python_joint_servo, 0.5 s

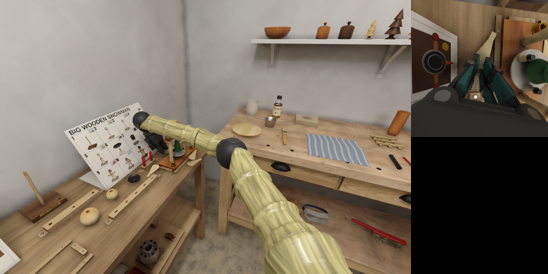R joints 85 25 99 56 58 97 98, 1020 -290 857, 15 -39 -91, -93 -36 0, 12. Torso joints 539. Base. Head -31 28. Camera 128 -47 1415, 76 -45 -48, -51 -86 0
arm.servo_j([1.481, 0.442, 1.722, 0.983, 1.009, 1.686, 1.703])
arm.gripper.move(0.012)
torso.move(0.539)
base.move(0.000, 0.000, 0.000)
head.move(-0.537, 0.496)

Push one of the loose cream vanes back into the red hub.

arm.servo_j([1.490, 0.430, 1.715, 0.884, 1.011, 1.680, 1.693])
head.move(-0.535, 0.497)
